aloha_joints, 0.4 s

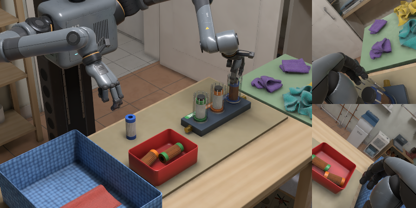R joints 68 87 -47 112 -101 76 -135, 537 -206 1078, 0 0 -100, 100 0 0, 48, tips 17 14 123, 26 79 125, 6 79 125, -13 40 67. L joints 105 61 -111 87 100 -103 156, 593 350 990, 0 0 -100, 47 -88 0, 54, tips 14 -10 124, 27 -81 125, 6 -81 126, -14 -43 57. Torso joints 611. Base. Camera 1737 -1019 1990, -64 54 -54, 65 76 -1
[1.827, 1.073, -1.939, 1.527, 1.737, -1.799, 2.716, 0.57, 0.014, -0.010, 0.124, 0.027, -0.081, 0.125, 0.006, -0.081, 0.126, -0.014, -0.043, 0.057, 1.192, 1.511, -0.817, 1.962, -1.767, 1.318, -2.355, 0.50, 0.017, 0.014, 0.123, 0.026, 0.079, 0.125, 0.006, 0.079, 0.125, -0.013, 0.040, 0.067, 0.611, 0.000, 0.000, 0.000]

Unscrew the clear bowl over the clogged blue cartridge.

[1.882, 1.276, -2.002, 1.859, 1.402, -1.558, 2.315, 0.72, 0.016, -0.004, 0.124, 0.028, -0.089, 0.125, 0.006, -0.090, 0.125, -0.014, -0.042, 0.062, 1.192, 1.511, -0.817, 1.963, -1.768, 1.318, -2.354, 0.50, 0.017, 0.014, 0.123, 0.027, 0.079, 0.125, 0.006, 0.079, 0.125, -0.013, 0.040, 0.066, 0.611, 0.000, 0.000, 0.000]
